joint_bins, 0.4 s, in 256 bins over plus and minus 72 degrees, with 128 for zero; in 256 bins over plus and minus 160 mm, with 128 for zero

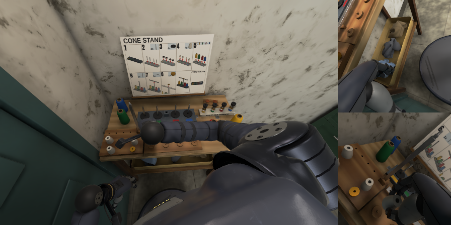R joints 27 30 -57 132 4 -106 70, 406 -101 121, 0 0 -100, 99 -16 0, 23, tips 15 27 124, 23 66 125, 6 66 126, -10 42 57, -22 42 51. L joints -15 14 -25 123 20 -88 -38, 267 97 -22, -13 25 -96, -34 90 28, 96, tips 15 12 123, 21 -106 124, 4 -106 125, -13 -107 122, -28 -104 102. Torso joints 737. Base. Head -33 52. Camera 113 -40 661, 52 -33 -79, -54 -84 0

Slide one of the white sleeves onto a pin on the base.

118 146 147 135 133 124 141 22 128 128 128 128 128 128 128 128 128 128 128 128 128 128 128 128 128 128 128 128 128 128 255 128 128 128 128 128 128 128 128 128 128 128 128 128 128 128 128 128 128 128 128 128
